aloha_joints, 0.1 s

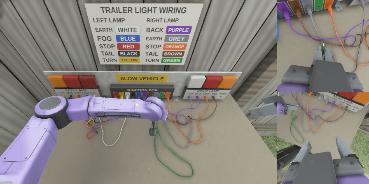R joints 145 102 73 122 -27 -132 42, 375 -406 303, 31 21 -93, 54 -84 0, 80. L joints 83 12 85 99 -102 -81 92, 490 -107 71, 44 -27 -86, -44 -89 6, 12. Torso joints 749. Base. Head 0 46. Camera 130 1 625, 69 1 -72, 1 -100 0
[1.444, 0.218, 1.484, 1.735, -1.780, -1.416, 1.601, 0.12, 2.529, 1.786, 1.270, 2.123, -0.463, -2.306, 0.733, 0.85, 0.749, 0.000, 0.000, 0.000, 0.008, 0.809]

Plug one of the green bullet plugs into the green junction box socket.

[1.417, 0.178, 1.550, 1.590, -1.804, -1.335, 1.753, 0.00, 2.529, 1.781, 1.273, 2.120, -0.459, -2.309, 0.737, 0.85, 0.747, 0.000, 0.000, 0.000, 0.008, 0.809]
